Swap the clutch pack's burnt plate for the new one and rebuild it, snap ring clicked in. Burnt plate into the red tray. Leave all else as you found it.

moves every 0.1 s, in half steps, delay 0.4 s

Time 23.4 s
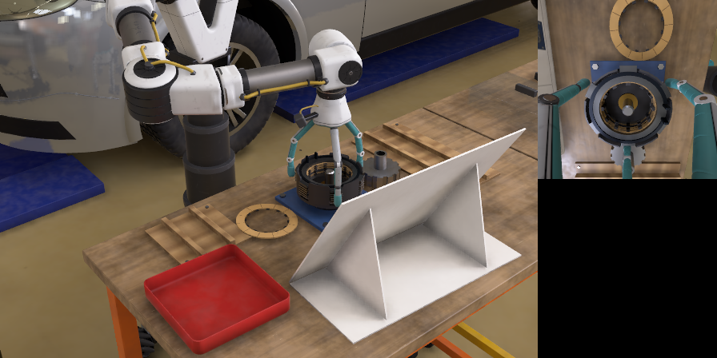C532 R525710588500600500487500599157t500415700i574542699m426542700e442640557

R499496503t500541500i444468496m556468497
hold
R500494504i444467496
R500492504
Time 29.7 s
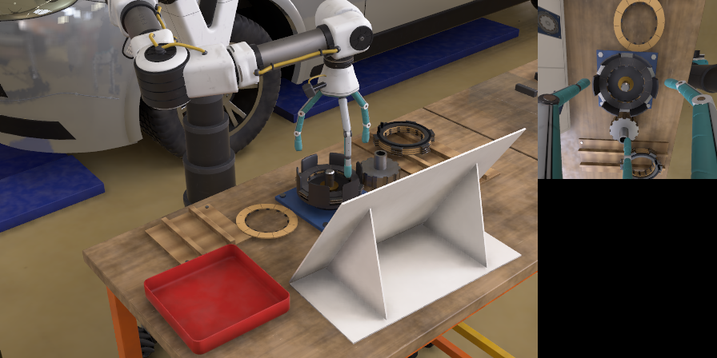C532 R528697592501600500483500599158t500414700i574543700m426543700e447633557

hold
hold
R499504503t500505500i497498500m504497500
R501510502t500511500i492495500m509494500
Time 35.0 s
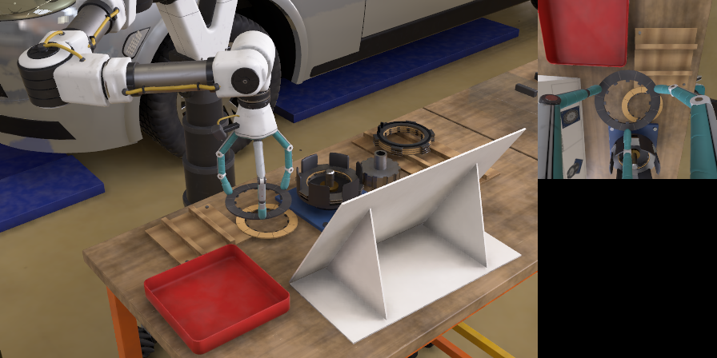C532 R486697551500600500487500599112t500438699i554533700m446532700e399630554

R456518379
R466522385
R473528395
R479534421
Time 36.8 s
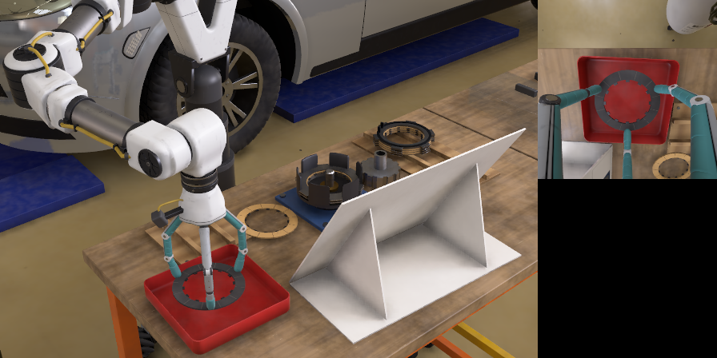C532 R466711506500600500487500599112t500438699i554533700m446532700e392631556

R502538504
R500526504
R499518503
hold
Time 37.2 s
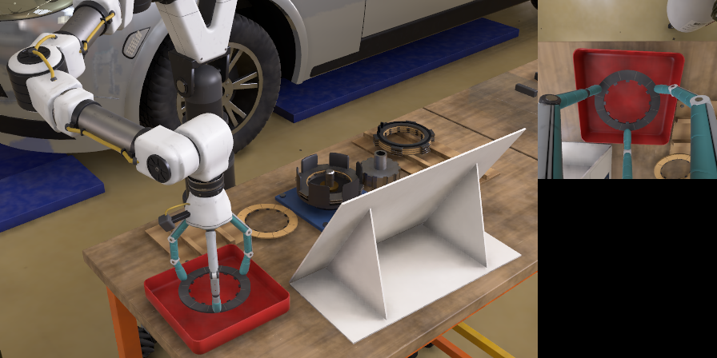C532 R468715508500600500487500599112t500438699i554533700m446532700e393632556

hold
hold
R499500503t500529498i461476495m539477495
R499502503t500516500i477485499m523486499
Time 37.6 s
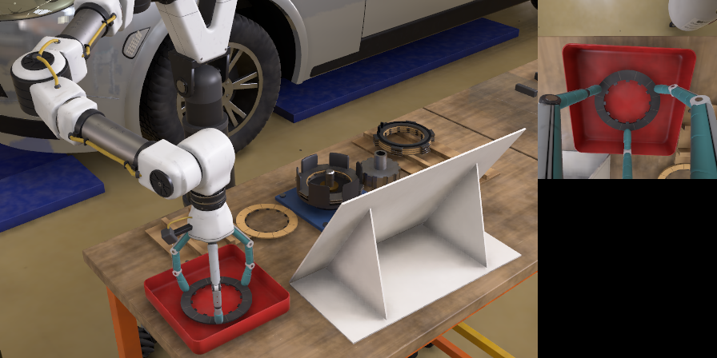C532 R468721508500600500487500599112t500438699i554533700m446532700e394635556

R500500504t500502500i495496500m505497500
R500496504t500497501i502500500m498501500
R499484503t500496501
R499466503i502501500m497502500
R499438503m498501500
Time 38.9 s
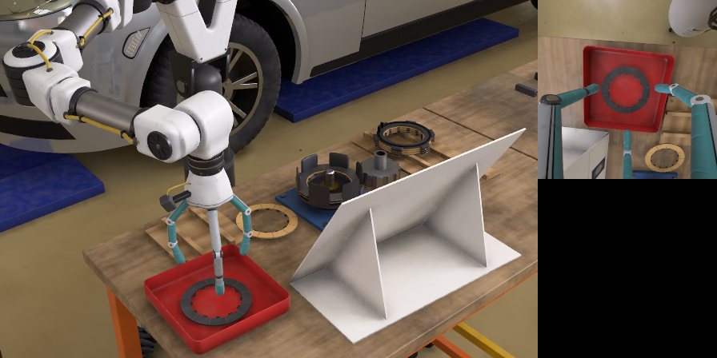C532 R469703510500600500478500597118t500435700i557533699m444533700e392630556

R541494634502456504500
R546494631501454502500
R552492628501454502500
R558492623501456502500
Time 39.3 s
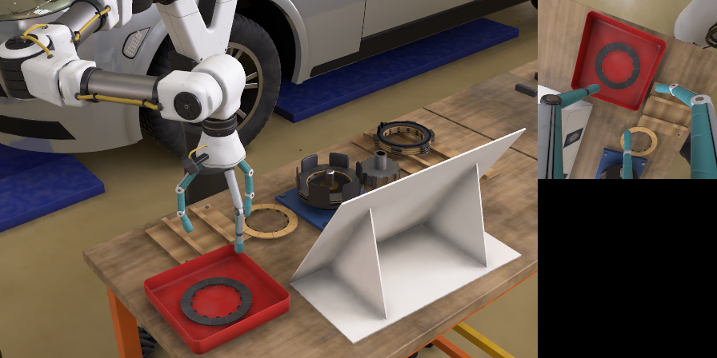C532 R473697529498600498454501589117t500435700i557533699m444533700e389626556

R561494615502458504500e567508487
R555498595501466502500e562504490
R544504576501472502500
R529508550501480502500
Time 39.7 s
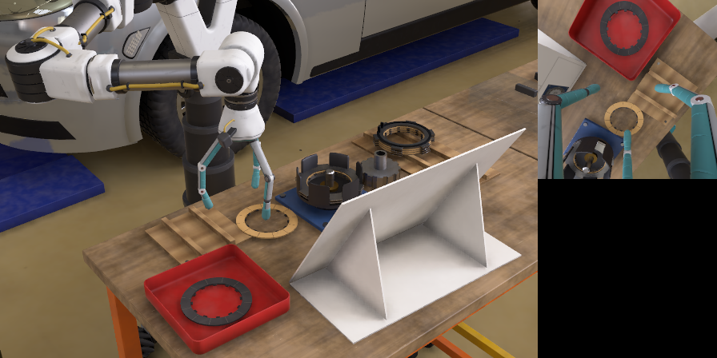C532 R482696551498600497432500573117t500435700i557533699m444533700e394628555

R517510534500486500500
R508510516
R503510510500496500500
hold
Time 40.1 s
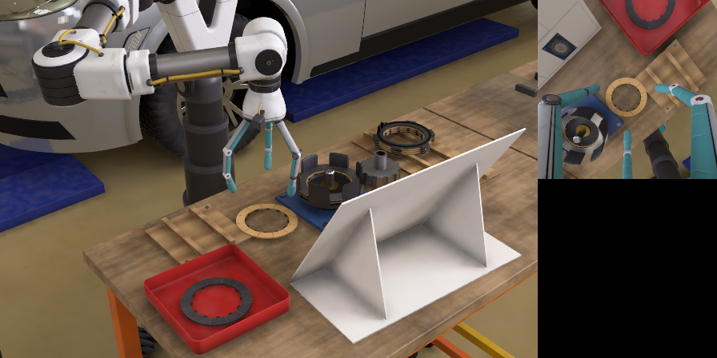C532 R491696566497600497418499558117t500435700i556533699m444533700e406629553

hold
hold
hold
R495510509
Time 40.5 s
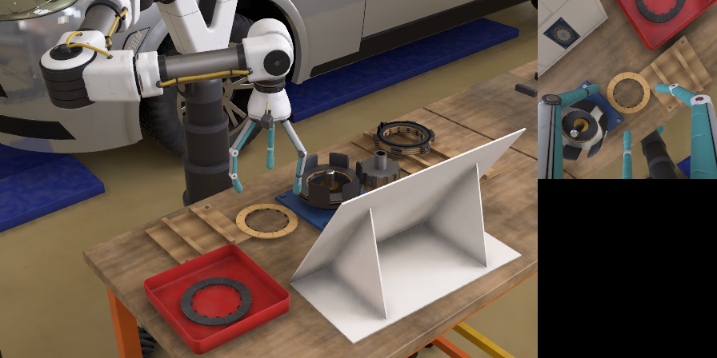C532 R493698569497600497416499554117t500435700i557533699m444533700e409630553

R494522514
R492540515500498500500
R495548512
R496556506
R497558504
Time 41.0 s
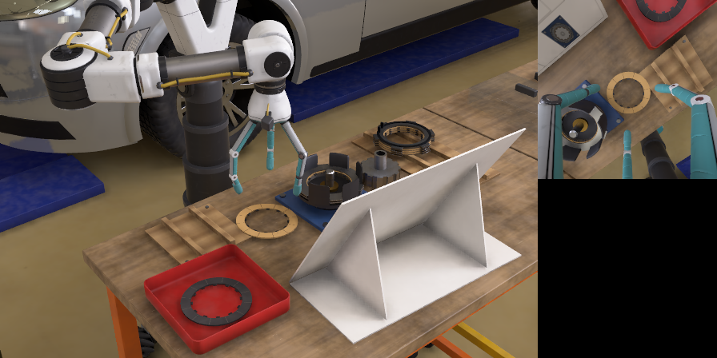C532 R492700570496600497416499554117t500435700i557533699m444533700e409630553

R496558502
R498554501499500498500
R498544501
R499532503
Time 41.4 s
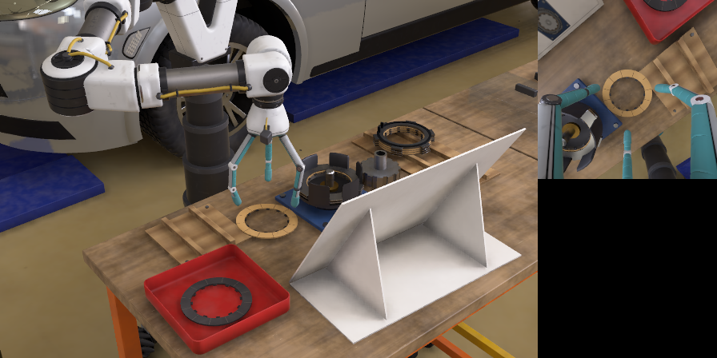C532 R491708571496600497415498553117t500435700i556533699m444533700e408633553

R499520503
R499512503
R501506502
hold
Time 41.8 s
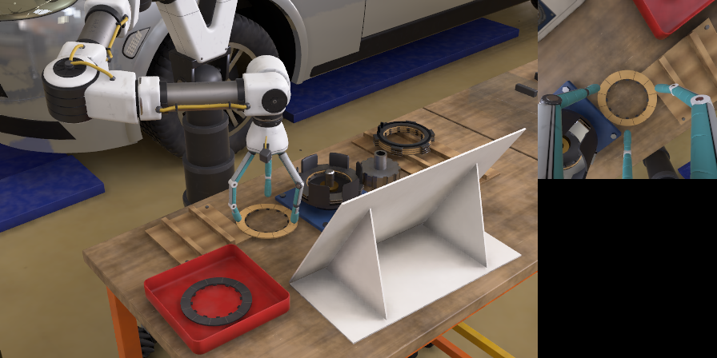C532 R491718571497600497415499553117t500435700i557533699m444533700e407637554

hold
hold
R500506504
R500516504
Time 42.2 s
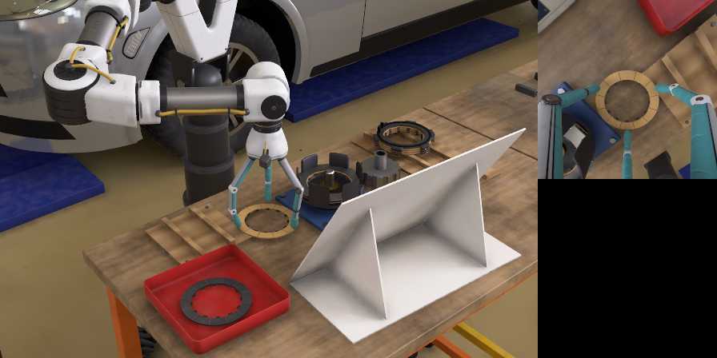C532 R491720571497600497415499553117t500435700i557533699m444533700e407638554

R500520504
R499516503
R498516501t500500499m499499500
R498514501i499499501
Rt500499500
Rm499499501
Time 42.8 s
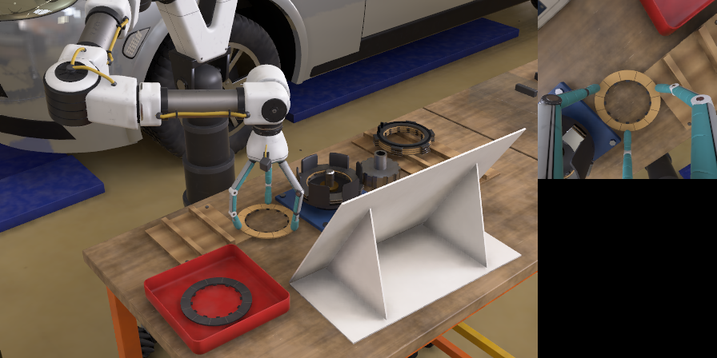C532 R491722571497600497415499553118t500435700i557533699m444533699e407639555

Ri498499501
Rt500503500i496497501m503497501
Rt500505500i494496501m505496501
Rt500505500
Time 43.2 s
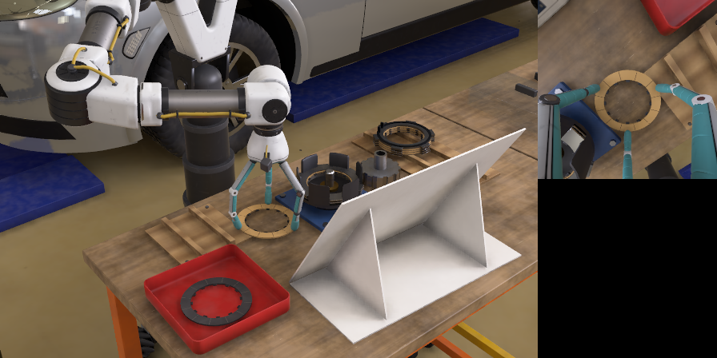C532 R491722571497600497415499553118t500435699i557533699m444533699e408639555

Rt500506500
Rm505496501
Rt500506501
Rt500508500i490494501m510493501
Rt500524499i470482499m530482499
Rt500540495i451471493m548471492
Rt500545493i446468490m554468489
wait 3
R495508503
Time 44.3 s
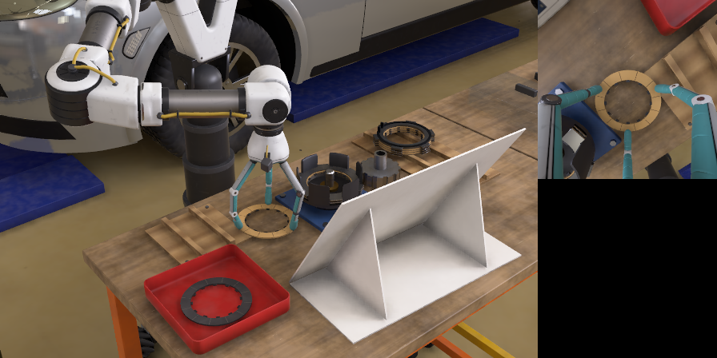C532 R491722571497600497415499553113t500440699i556533699m446533699e408639555

R495504503
R495498504
R497490504499502498500
R497478504499508498500
R499460503499514498500
R499438503499522498500
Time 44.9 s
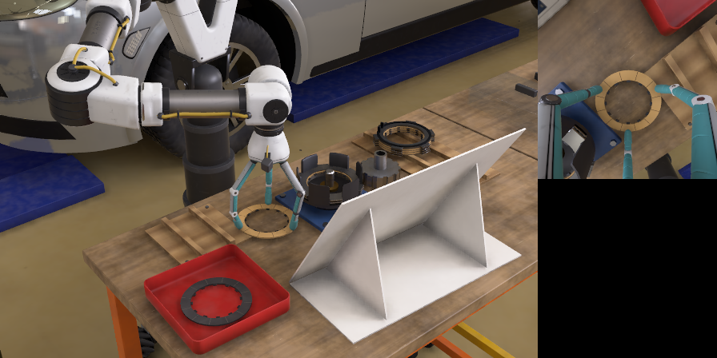C532 R491722571496600497415499553113t500440699i555533699m446533699e408639555

R499422503501528497500
R499412503501534497500e491466495
R502410504501534497500e493464495
R508416507500534500500
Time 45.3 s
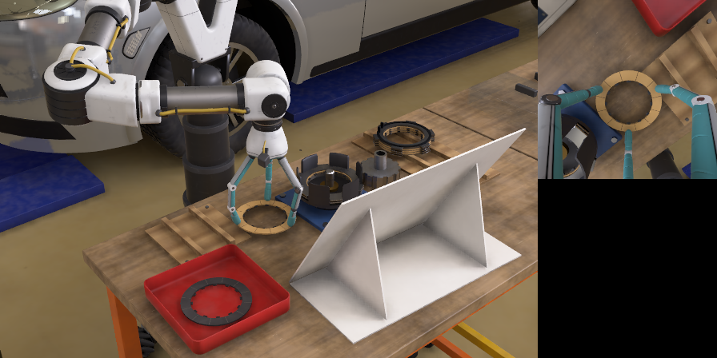C532 R491718571497600497418499557113t500441699i556534699m446534699e407639554

R520426515500532500500
R546442526502536499500
R571458541502540499500
R590478552502544499500
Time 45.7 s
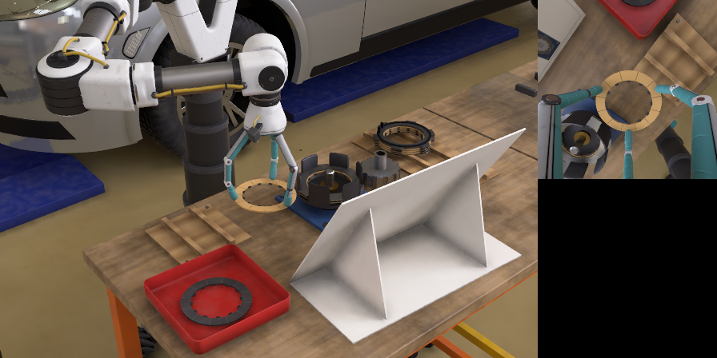C532 R491704571498600498430500572113t500441699i556534699m446534699e406633554

R599490556501544497500
R600498558499546498500
R597502557501544497500
R585508552501540497500
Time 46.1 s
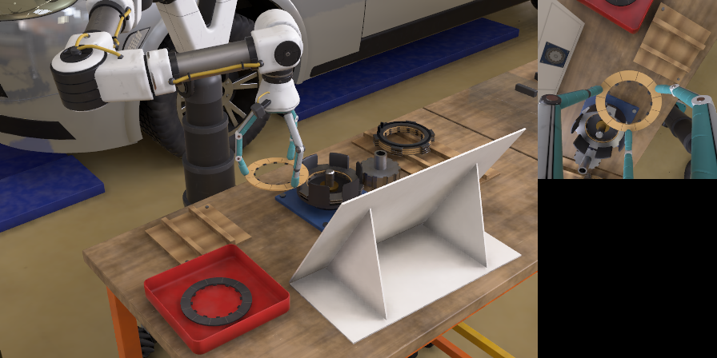C532 R499695575498600499448500585113t500441699i556534699m446534699e414631552

R571514541500532496500
R544516527499522498500
R524518517499514498500
R509516509
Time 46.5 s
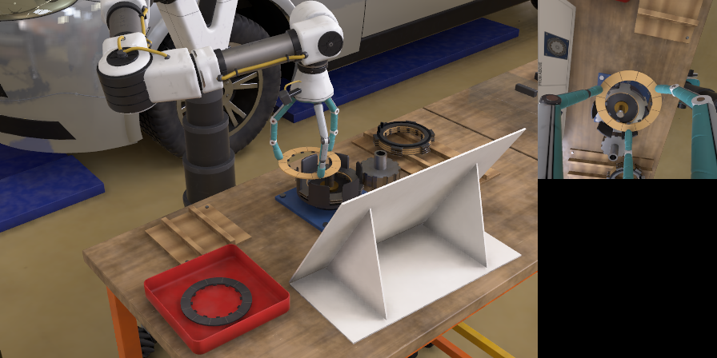C532 R517695584499600500473500596113t500441699i556534699m446534699e433633554

R502514504499504498500
hold
hold
hold
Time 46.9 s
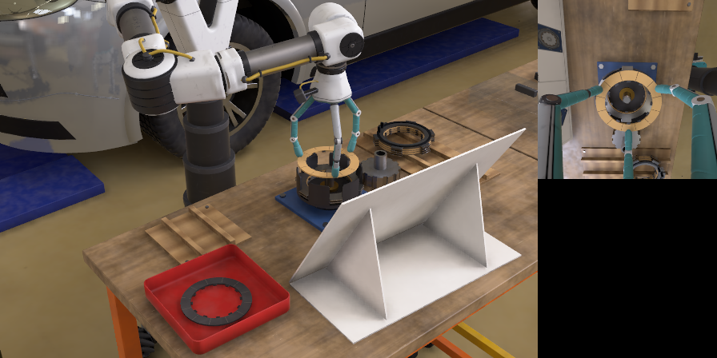C532 R525698588500600500486500599113t500441699i556534699m446534699e443635556

hold
R502504499502500499500
R503510496504498498500
R503516496
R502514499
R499510503
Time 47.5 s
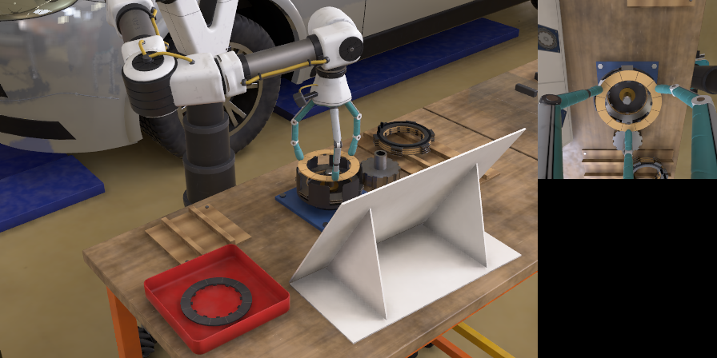C532 R525699588500600500487500599113t500441699i556534699m446534699e443636556

R500504504500500500500
hold
hold
hold
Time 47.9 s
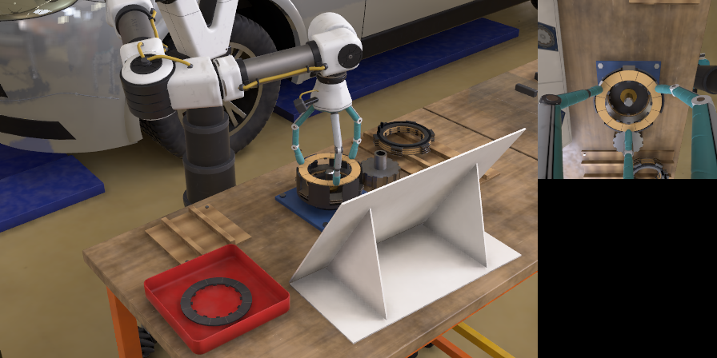C532 R525702587501600501486499599113t500441699i556534699m446534699e442638556

R499506503
R499514503
R499524503
R501524502
R501522502
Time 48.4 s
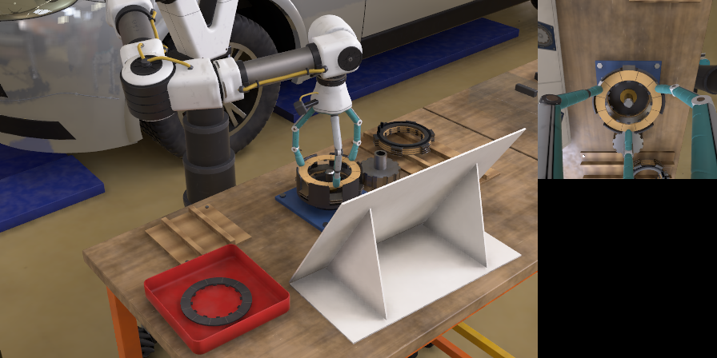C532 R525703588501600501486499599113t500441699i556534699m446534699e442638556

R501516502
hold
hold
hold
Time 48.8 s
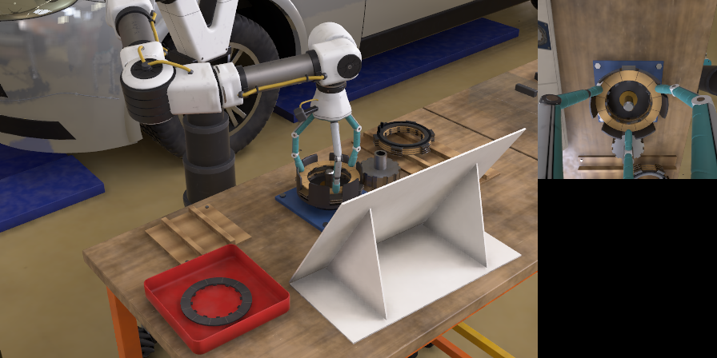C532 R525707588501600501486499599113t500441699i556534699m446534699e441640557

R500498504
hold
Rt500542494i446467490m553466489
R499500503t500527499i462476497m537475497
Rt500497503i493495503m505494503
Rt500476501i516508501m483507501
R501498502t500474500i521510500m479511499
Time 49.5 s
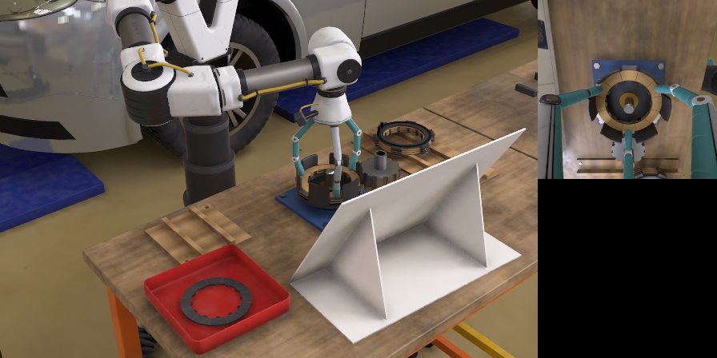C532 R525709588501600501486499599113t500441699i556534699m446534699e441641557

R500488500t500473497i524513497m476513497
R501468502t500493499i509505498m492505498
R500446504t500501500i500500499m500500499
R502438508500498500500i496498501m503498501e506468495
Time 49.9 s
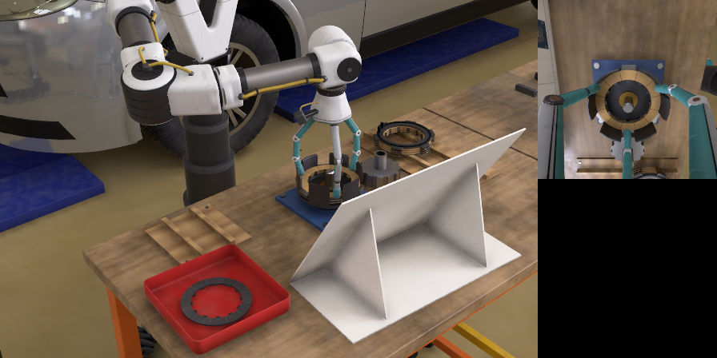C532 R525708588501600501486499599133t500426701i562536701m438536702e441641557

R515440522500494500500
R531452541500488500500
R552468566500484500500
R569482587498478501500
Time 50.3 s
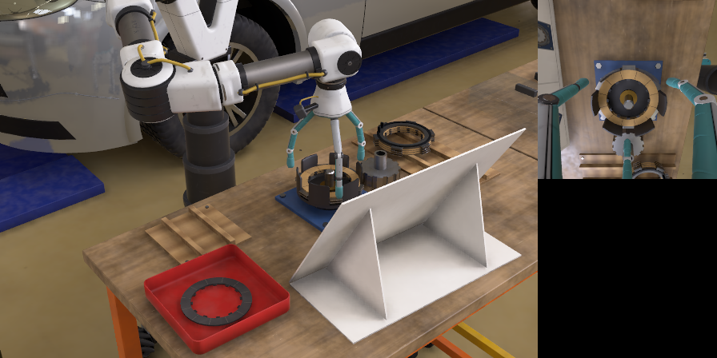C532 R525703588501600501486499599161t500413699i576544699m425544699e441639557

R580494599498476501500
R584500604498476501500
R582504605498476501500
R581504603500476500500
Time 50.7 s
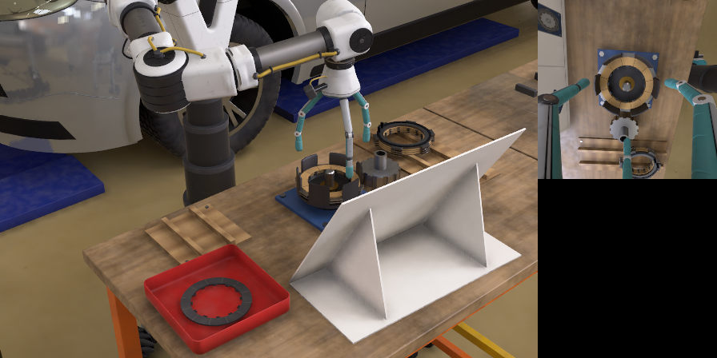C532 R531696595501600502479499598159t500414699i574543700m426543700e448635557

R581504603499476498500
R581504603499476498500
R582504605499474498500
R581508603499474498500
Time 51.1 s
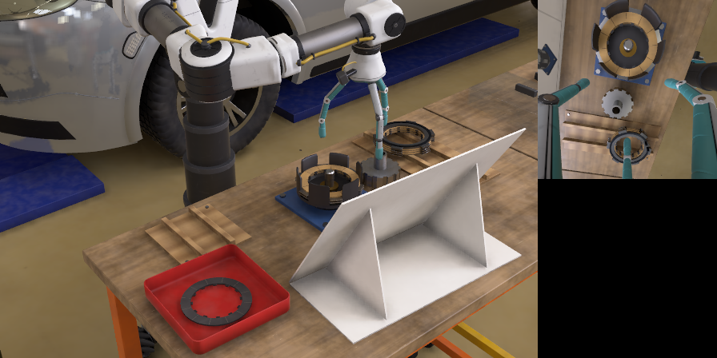C532 R545696612499600501465499594159t500414699i574543700m426543700e467634566

R580514599499476498500
R572520592499478498500
R554530569499482498500
R534538546499486498500
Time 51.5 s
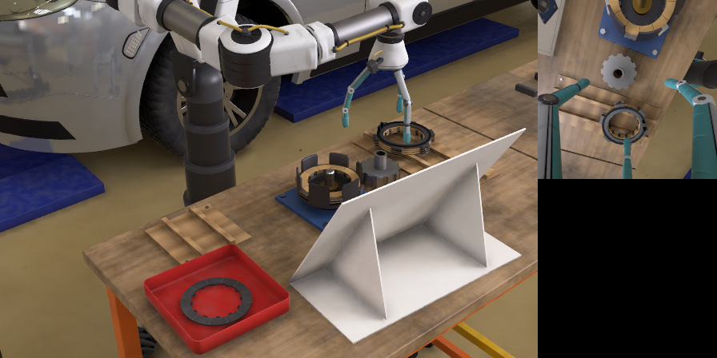C532 R560697629499600501452499587159t500414699i574543700m426543700e484634579

R515538522
R504530509
R502520504
R499514503
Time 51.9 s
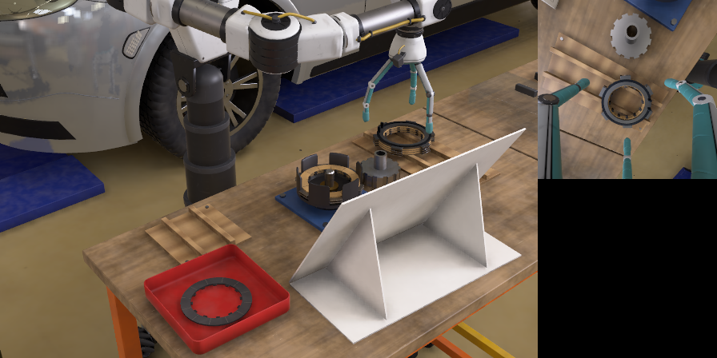C532 R572701643499600500441499581159t500414699i574543700m426543700e497633594

hold
hold
hold
hold
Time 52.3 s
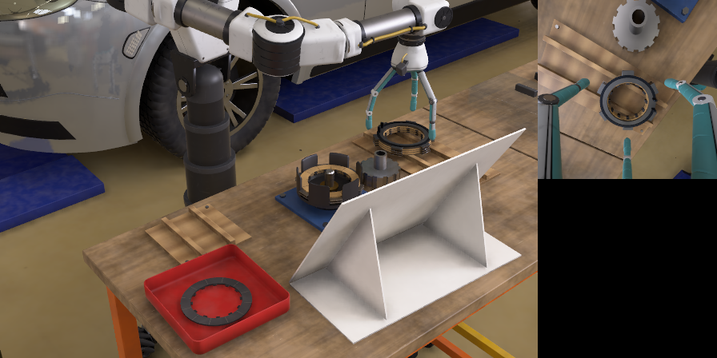C532 R573707644500600500439500579159t500414699i574543700m426543700e498636596

hold
hold
R500500500
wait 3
R503508510
R503518516
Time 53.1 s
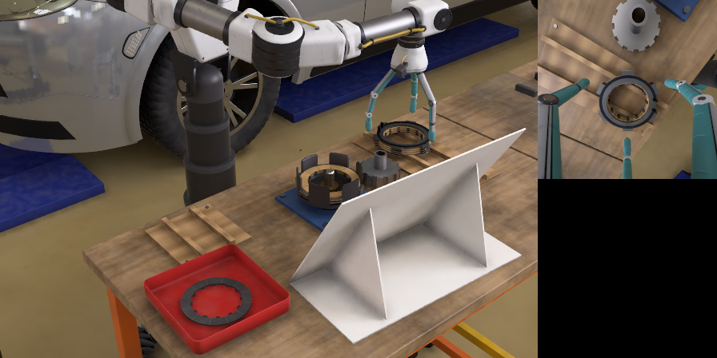C532 R573707644500600500439500579159t500414699i574543700m426543700e498637596

R504530518
R504536513
R504540507
R500540504
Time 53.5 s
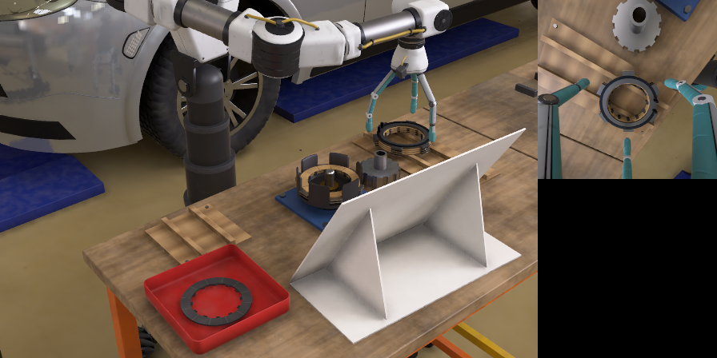C532 R574708645500600500439500579159t500414699i574543700m426543700e498637596

R499536503
R499530503
R499522503
R499516503
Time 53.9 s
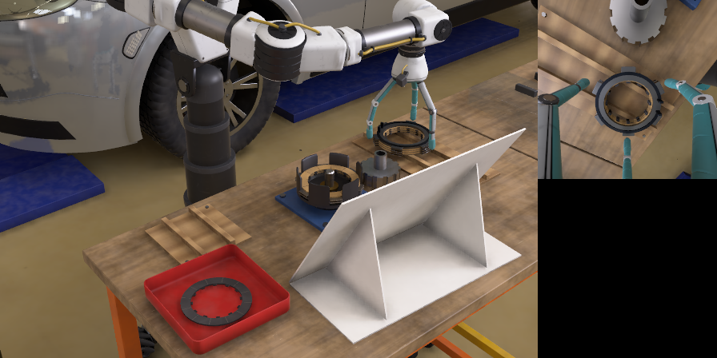C532 R574715646500600500439500579159t500414699i574543700m426543700e499640599

hold
hold
hold
R502498504t500503500i498499500m501499500
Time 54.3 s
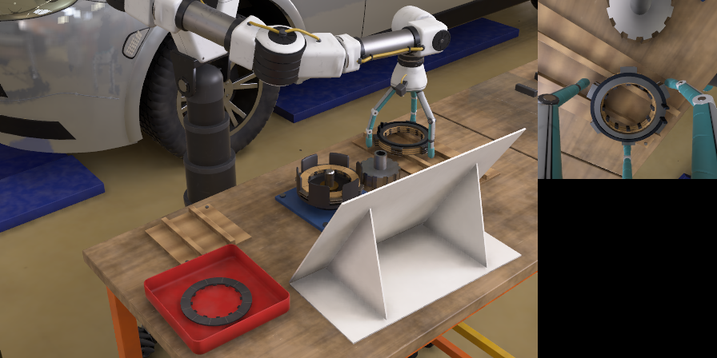C532 R574720646500600500439500579159t500414699i574543700m426543700e499643600

Rt500509500i493496500m506497500
Rt500510500i491495500m509495500
R498498501t500510502i488493502m513493502
R498498501t500523502i469482502m530483502
R499498503t500539501i449471499m550471499
Rt500542499i446469496m555468497
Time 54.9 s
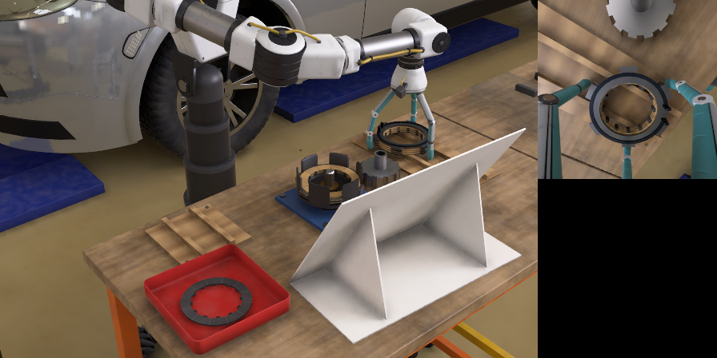C532 R574721647500600500439500579152t500418700i571541700m428541700e499643600

R499496503i446468496m555468497
R499492503t500539500
R496490502t500537500i450470497m551470498
R497480504t500534501i453472499m548472499
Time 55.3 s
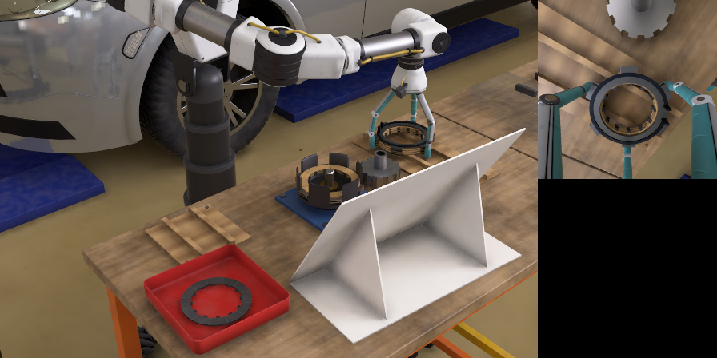C532 R574721646500600500439500579140t500426700i566539700m432539700e499643600

R499468503t500533501i455473499m546473500
R499450503500504500500t500531501i456474499m545474500
R499436503500506500500
R496416502500510500500i455474499m546473499
R494406496500512500500
R481404480500514500500i456474499m545473500
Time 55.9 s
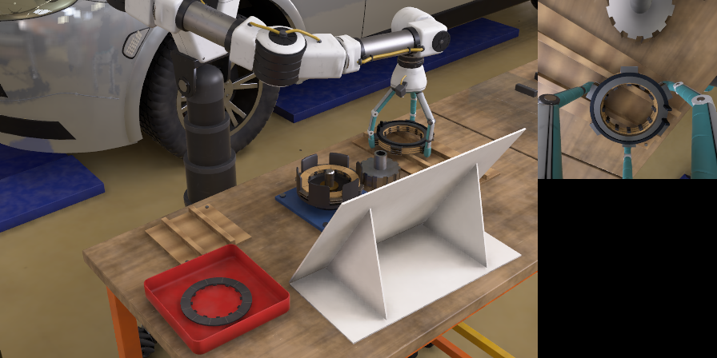C532 R574720646500600500439500579140t500426700i566539700m433540700e499642599

R465410461500516500500
R445430438500518500500
R433450422501520502500
R424470412501520502500
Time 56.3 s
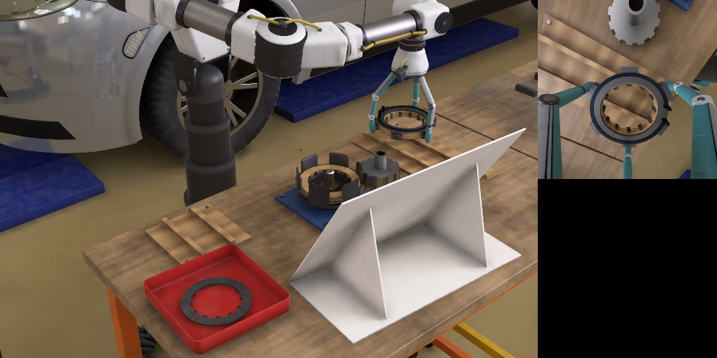C532 R574708646500600499443500582140t500426700i566539700m433540700e499637598

R422480409501520502500
R420486410500518500500
R420490410501518502500
R421490412501520502500
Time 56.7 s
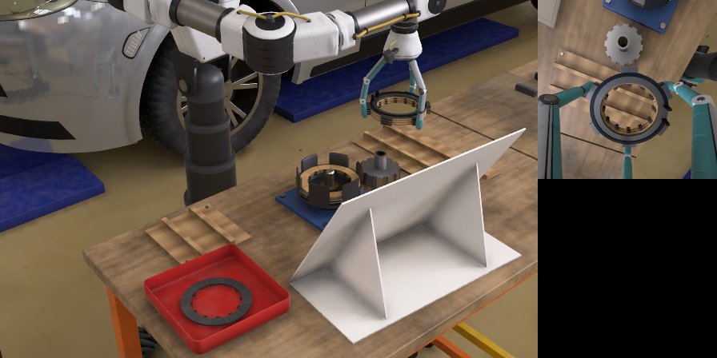C532 R567696637500600499452501588140t500426700i566539700m432539700e493632587

R423490411501520502500
R424490412498520501500
R424488412498518501500
R424490412499520503500
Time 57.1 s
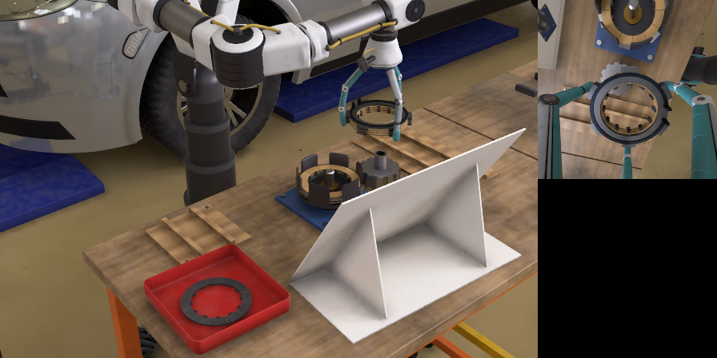C532 R553695621501600500462500593140t500426700i566539700m432539700e478632573

R425492414501518502500
R434498423501516502500
R446502440500514500500m546474500
R465506459498510501500
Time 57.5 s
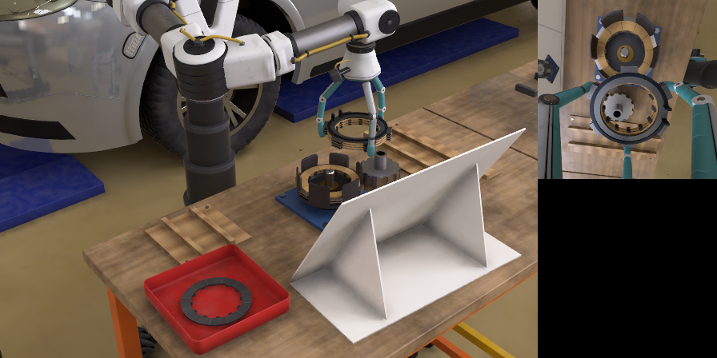C532 R540694606501600500474501596140t500426700i566539700m432539700e462633563

R479508479498506501500
R492508493
R498506501
R499500503500502500500
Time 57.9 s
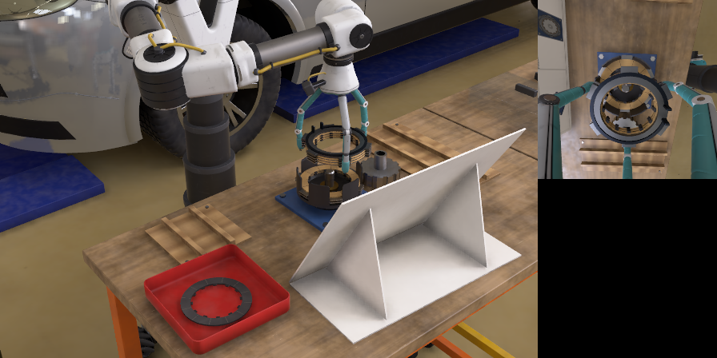C532 R527695591500600500484500599140t500426700i566539700m433540700e446633557

Ri455475499
hold
hold
hold
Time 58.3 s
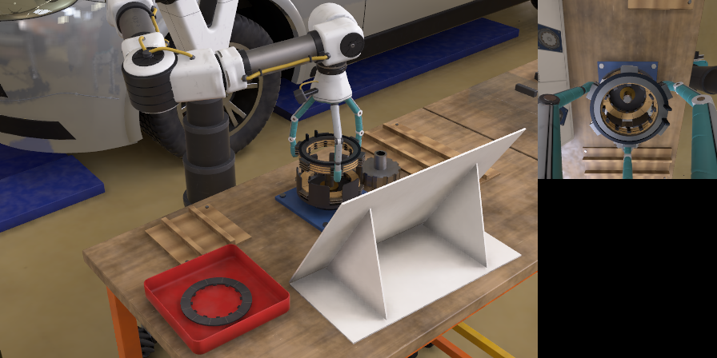C532 R525698588500600500486500599140t500426700i567539700m433540700e443634556

hold
R499500503
R500506500
R500514500498500501500
R501516497
R500516500
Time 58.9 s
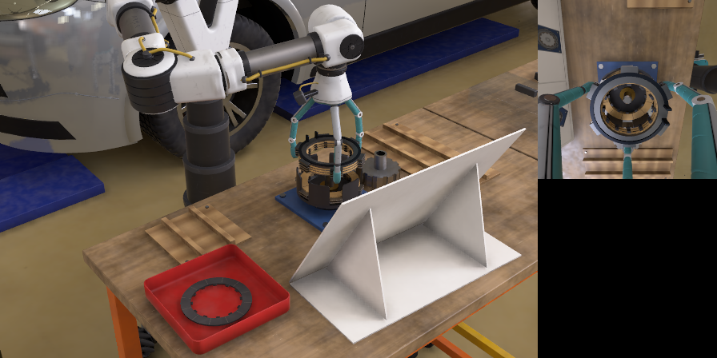C532 R525698588500600500487500599140t500426700i566539700m433540700e443634556

R501516502
R499512503
R499508503
hold
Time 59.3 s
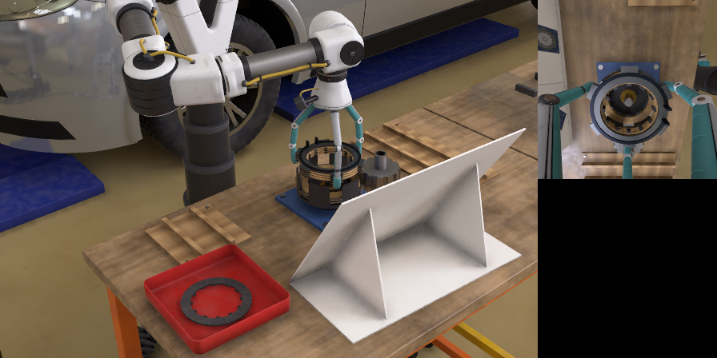C532 R525702587500600499487501599140t500426700i566539700m433540700e443635556

Ri456475500m545474500
hold
hold
R501500502
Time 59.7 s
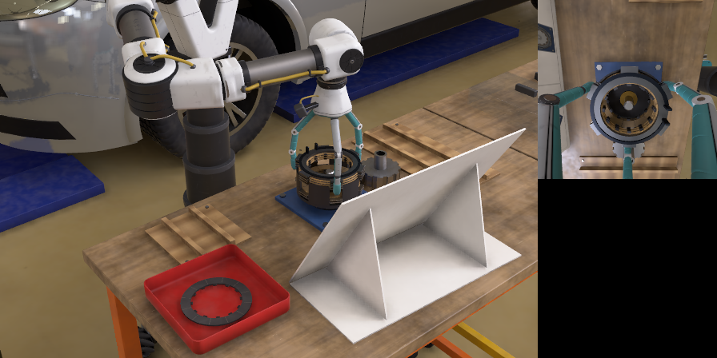C532 R525705587500600499487501599140t500426700i566539700m433540700e442637556

R501508502i454474499m546473500
R499514503
R499516503
R499512503
R499510503
hold
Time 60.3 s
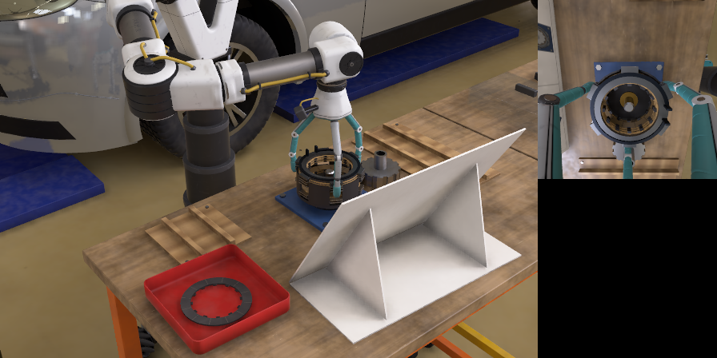C532 R525707587500600499487501599140t500427700i567540700m433540700e442638556

hold
R501498502498500501500
hold
Ri455475499
